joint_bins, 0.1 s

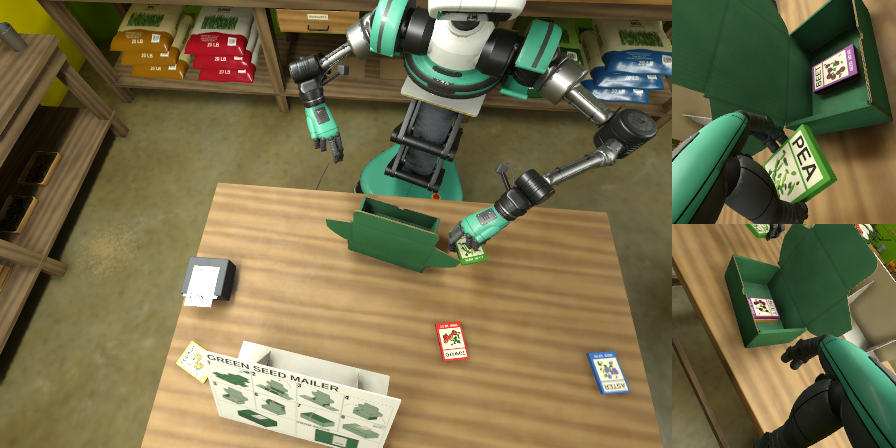R joints 48 48 -7 118 78 -99 -10, 474 -229 973, 0 -1 -100, 64 76 -1, 90, tips 15 -6 124, 24 99 125, 7 98 126, -10 41 66, -22 39 60. L joints 95 65 -77 104 85 -58 -20, 584 231 925, 22 17 -96, -59 81 1, 65, tips 13 -6 124, 23 -87 126, 6 -86 125, -10 -43 56, -22 -42 51. Torso joints 178. Base. Camera 1008 73 1778, -35 -20 -91, -42 91 -4

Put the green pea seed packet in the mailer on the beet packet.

128 128 128 128 128 128 128 237 128 128 128 128 128 128 128 128 128 128 128 128 128 128 128 127 118 128 127 128 128 124 134 128 128 128 128 128 128 128 128 128 128 128 128 128 128 128 128 128 128 128
